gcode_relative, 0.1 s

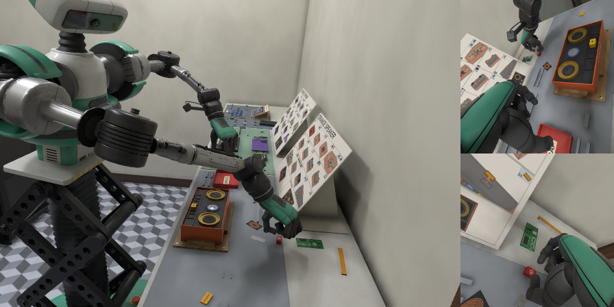R 631 -46 826, 0 0 -100, 100 -9 0, 10, tips 17 29 107, 17 65 108, 6 43 74, -10 40 66, -22 39 60. L 404 212 930, 0 0 -100, -77 64 0, 41, tips 15 -9 125, 15 -85 126, 6 -43 74, -10 -40 66, -21 -39 60. Base. Camera 598 -772 1347, -15 92 -37, 98 18 5

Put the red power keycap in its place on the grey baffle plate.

T1 G91 G1 X0.4 Y0.7 Z-4.5
T2 G91 G1 X0.0 Y0.0 Z0.0 A0.0 B0.0 C0.0 S40.4
